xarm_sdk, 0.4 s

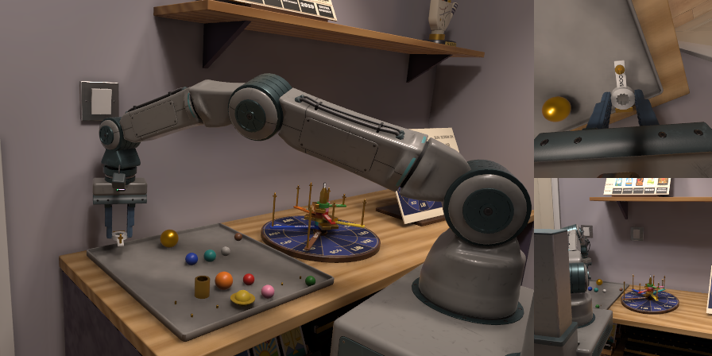R 743 208 60, 5 0 -100, 46 89 2, 32. Base. Camera -127 722 423, 64 -74 -22, -75 -66 6
arm.set_servo_cartesian([742.9, 208.4, 59.9, 179.0, 2.5, 152.5])
arm.set_gripper_position(248)
base.move(0.0, 0.0, 0.0)

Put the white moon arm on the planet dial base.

arm.set_servo_cartesian([703.4, 128.8, 134.8, 179.0, 1.2, 126.1])
arm.set_gripper_position(170)
